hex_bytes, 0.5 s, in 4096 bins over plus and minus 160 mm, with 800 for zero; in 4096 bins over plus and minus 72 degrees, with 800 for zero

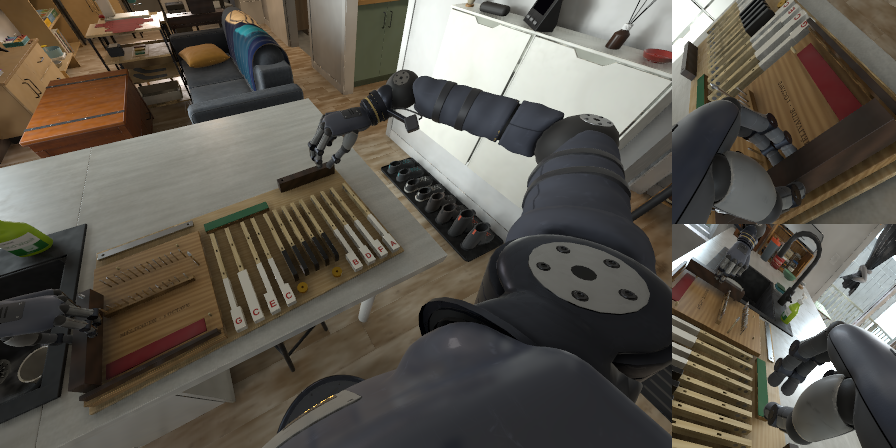R -26 368 471, -41 90 -13, -86 -43 -28, 13, tips 15 33 125, 24 61 125, 7 61 125, -10 41 66, -22 39 60. L -499 513 130, 5 100 3, -88 6 -47, 20, tips 15 -30 124, 24 -65 125, 6 -65 125, -10 -42 56, -22 -42 51. Base. Camera 1500, 0 79 62, 100 0 0

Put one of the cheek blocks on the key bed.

800800800800800800DDB8008008008008008008008008008008008008008008008097FD82D800800800F2C800800800800800800800800800800800800800800800800800800
